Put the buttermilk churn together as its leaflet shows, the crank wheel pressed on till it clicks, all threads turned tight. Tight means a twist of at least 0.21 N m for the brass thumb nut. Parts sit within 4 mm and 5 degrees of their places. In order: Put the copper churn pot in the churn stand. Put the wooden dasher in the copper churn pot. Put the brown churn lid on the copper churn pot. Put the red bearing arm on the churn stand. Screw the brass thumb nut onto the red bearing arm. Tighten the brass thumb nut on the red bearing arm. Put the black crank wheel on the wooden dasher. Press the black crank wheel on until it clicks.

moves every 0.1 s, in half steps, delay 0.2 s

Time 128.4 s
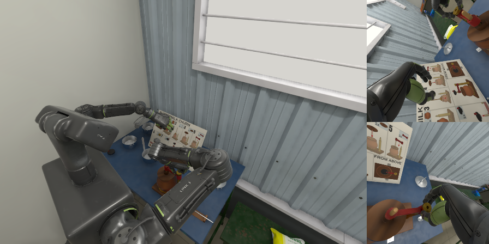C535 R501685402502600501598498520018t520531623i524561625m507567625r490543556l478541551e531613351 L482669473532587538412513545032t515477624i523430625m507430626r490460566l478461560e373631450

Rt496511497i498494498m499484494e489500510
R498498483498506501500t495510497
Ri499496499
Rt496511496i499495498m499489496
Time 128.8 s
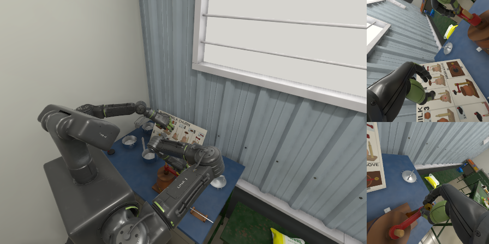C535 R502685403502600501600499493013t522534623i523558624m507567625r490543556l478541551e529614353 L482669473532587538412513545032t515477624i523430625m507430626r490460566l478461560e373631450

R497500484497498499500t498505498i499497499m499495498
R497500484496494500500t500499500i500500499m499500500
R497500484496478502500t500497500i500502500m500502500
R497500484498456501500t499496500i499503499m500503499
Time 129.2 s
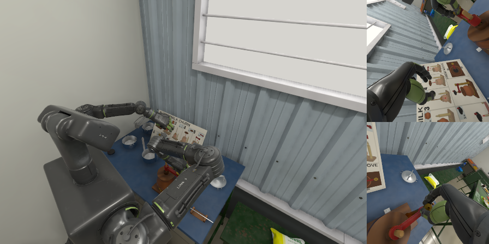C535 R502685402502600501600498493014t522534622i524559625m508568626r490543556l478541551e528614353 L482669473532587538412513545032t515477624i523430625m507430626r490460566l478461560e373631450

R495500489498436501500t494491501i500508500m500506499r500499502l500499501
R494500492498424501500t492490502i499509500r500498506l501498505
R495500494500426500500t492491501i499507500m499501500r500499504l500499504e530482461
R496498497500438500500t496497501i498505500r500497504l501498504e526482463
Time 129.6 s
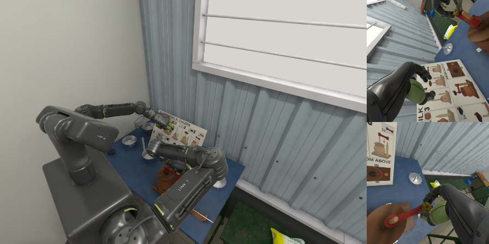C535 R501685401502600500596499528029t521527623i525569625m507573625r490542557l478541551e534611347 L482669472532587538412513545032t515477624i523430625m507430626r490460566l478461560e373631450

R497498499500460500500i499501500r500498504l501499504
Ri500498500l501500504
R498498496m500499500
Rr500500502
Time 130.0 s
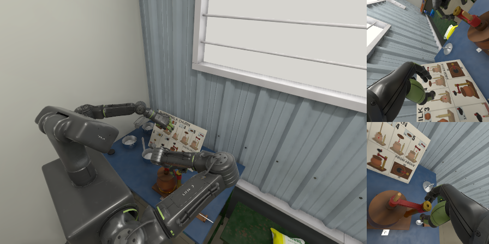C535 R501685400502600500578499562037t515521625i523574625m506573625r490539563l479539557e537609342 L482669472532587538412513545032t515477624i523430625m507430626r490460566l478461560e373631450

Rt500503500m500500501r500501502l500500501
R504498498501500502500t500506499i500496500
R510498497499500503500t500505500
R510498497499500503500t500505500i500496500m500500499
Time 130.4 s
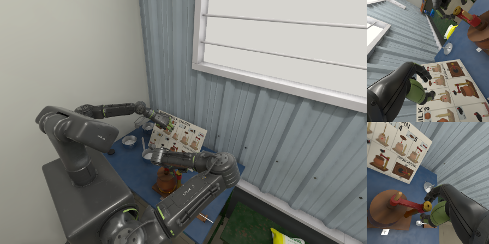C535 R500685400502600500578499562034t515523625i523572625m506574626r490540566l479539560e538609342 L482669472532587538412513545032t515477624i523430625m507430626r490460566l478461560e373631450

Ri500496500
Rt500499500
Rt500502499i500501500m500499500
Rt501511497i500497499m500495499r500500498l500500498
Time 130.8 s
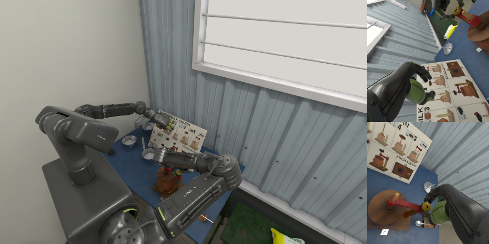C535 R502685400500600500578500562028t515527625i524567625m506573625r490540566l479539560e539609340 L482669472532587538412513545032t515477624i523430625m507430626r490460566l478461560e373631450

Rt501516496i499495499m500493499r500500497l501500497
R501498497500504500500t501512497m500495499r500500497
R502498499500508500500t501512497i499494499m500497499r500500497l501501497
R502498499500518500500t501515496i499492498m500496499r500500497
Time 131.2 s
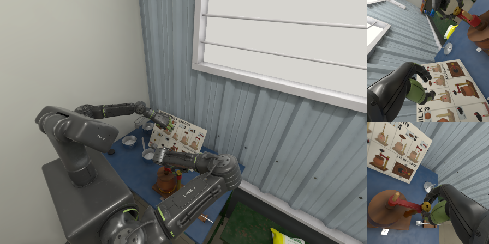C535 R501685400500600499579500561023t515530624i523567625m506568624r490540563l479539557e539609341 L482669472532587538412513545032t515477624i523430625m507430626r490460566l478461560e373631450

R504498498502528499500t502518494i499491497m500495498r500500497l500500498
R504498498500538500500t503521493i499490497m500494498r500500497l500500498
R503498496500548500500t505524492i498489497m499493498l500500498e475506532
R503498496500552500500t507525491i498489497m499492497r500501497l500501498
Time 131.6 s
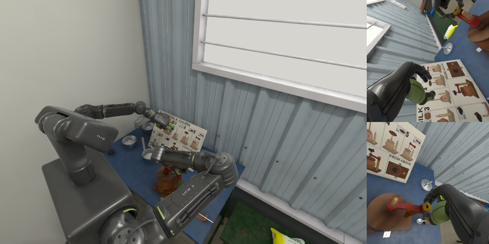C535 R501685401500600500589500545022t512530624i524566625m507568624r490540560l479540554e536611344 L482669472532587538412513545032t515477624i523430625m507430626r490460566l478461560e374631450

R503498496499552498500l500501498
R504498494499552498500t511525491
R503498496500552500500t512524491i497488496r500501499l500501499
R502498499500538500500
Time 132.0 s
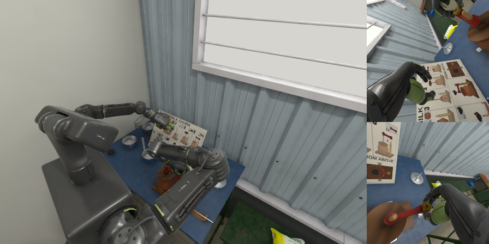C535 R501685400500600500600500509020t509531623i525566625m506566623r490541557l478541552e531613351 L482669472532587538412513545032t515477624i523430625m507430626r490460566l478461560e374631450

Rt514524491m500494498r500501499
hold
R504498494500502500500
Rt511522492i498489497r499501499
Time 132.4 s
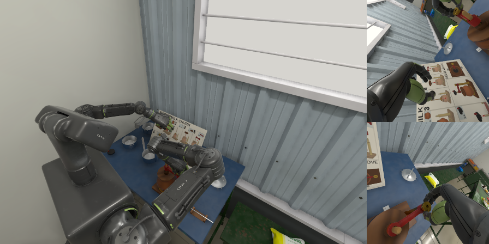C535 R501685401500600500600500493021t511531623i524566625m506567624r490542556l478542551e529615353 L482669472532587538412513545032t515477624i523430625m507430626r490460566l478461560e374631450

Rt505510497i499495499m500497499r500501500
Rt499500500i500501500m500501500r500499500
Rt500498500i500503500m500503500r500499500
Rt500496500i500505500m500505500
Rt502489500i499510500m500509501r500499502l500499501
R499498498t504488500i499507500m500505501r500499506l501498505
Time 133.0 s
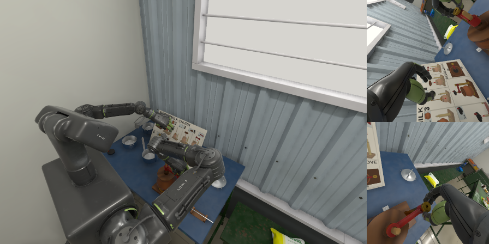C535 R502685401500600499600500493026t510527624i525568625m506569624r490542556l478542551e530615353 L482669472532587538412513545032t515477624i523430625m507430626r490460566l478461560e374631450

Rt504492500m500503501r500499505l500499503
Rt502498500i500501500l500499502
Rr500500502l501498503
Rr500500502
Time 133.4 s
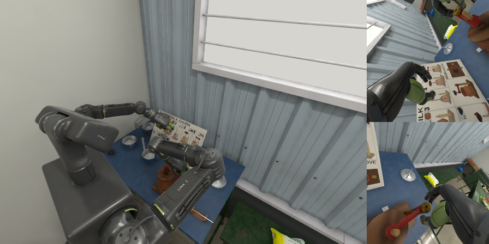C535 R502685401500600499600500492044t514516624i524576625m506576625r490540561l478540555e529615353 L482669472532587538412513545032t515477624i523430625m507430626r490460566l478461560e374631450

Rr500500502
Rt501500500r500500502l500500501
Rr500500502l500501501
Rr500500502
R500496496l500501501 Lt500502500i500498500m500498500
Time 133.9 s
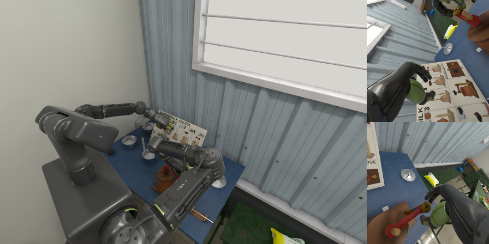C535 R502685401500600499600500493044t515517624i524576625m506576625r490540565l479539558e529615353 L482669472532587538412513545032t515477624i523430625m507430626r490460566l478461560e373631450

R500486496 L496498497500496500500t500514500i500486500m500486500
R501474497l500500501 L490500498498490501500t500520500i500480500m500480500
R508464498502498499500e501474493 L482502500496484500500
R518462496501494497500 L476504501496478500500
R527470496503486492500 L469508504496472500500
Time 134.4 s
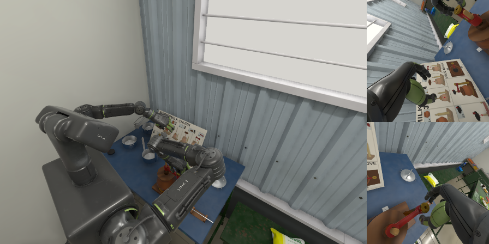C535 R502682401500600500600500493044t515517624i524576625m506576625r490540566l479539559e530612352 L480670472530587539410513541062t515492625i523414626m507414626r490460566l478461560e371630449

R534482497506478488500 L464510504494466501500
R542488495506472486500 L462510505494464501500
R551490495506470484500 L462510505494464501500
R554490496506470484500 L462510505491464500500
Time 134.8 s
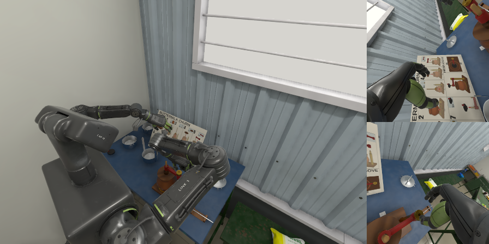C535 R509677401506600503600493505044t515517624i524576625m506576625r490540566l479539560e534607346 L473672474521589541403514519072t515497624i523410625m507410626r490460566l478461560e365630447

R554488496506470486500 L462510505491464500500
R553490494508470485500 L461510506494462501500
R555490494507470483500e525482450 L461510506494462501500
R555490494506470484500e524484448 L461512506493464499500
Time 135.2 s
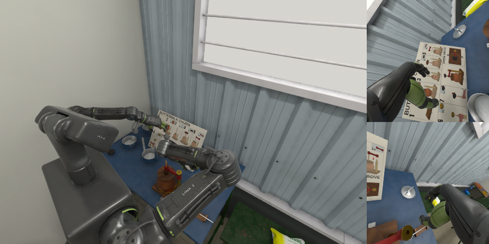C535 R521675401516598510594482527044t515517624i524576625m506576625r490540566l479539560e540604336 L464675476510591540401514491072t515497624i523410625m507410626r490460566l478461560e361630444

R554488496506470486500e526490443 L458514505491464500500
R554490496508470485500e525494441 L459512507492464502500
R555490494507470483500 L459512507494464501500
R555490494506470484500 L458514505494462501500
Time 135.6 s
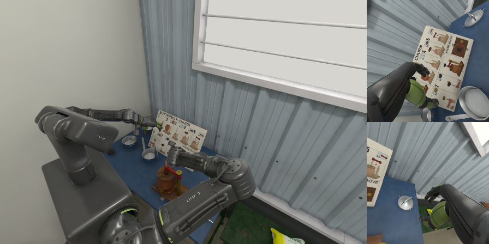C535 R533673401524595519583470547044t515517624i524576625m506576625r490540566l479539560e545601324 L455678478499594535408513463072t515497624i523410625m507410626r490460566l478461560e357629442

R555490494506470486500 L458516505492462502500
R555490494506470486500 L457516508491464500500
R553490494506472486500e522530427 L456516506494464501500
R546490493506476486500e521540432 L454518507494464501500
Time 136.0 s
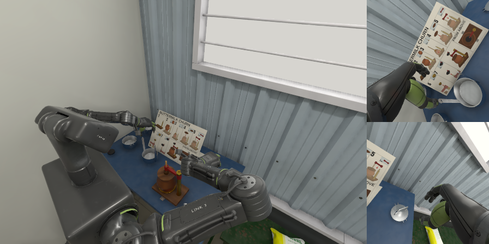C535 R545671400529591529566459563044t515517624i524576625m506576625r490540566l479539560e550602309 L445682479490595529422510438072t515497624i523410625m507410626r490460566l478461560e355629441

R539494492506480488500e514538442 L454518507494464501500
R527494496505484491500e509528458 L453518505493464499500
R519496498504488494500 L453520505496464495500
R511494499 L450520507499464494500
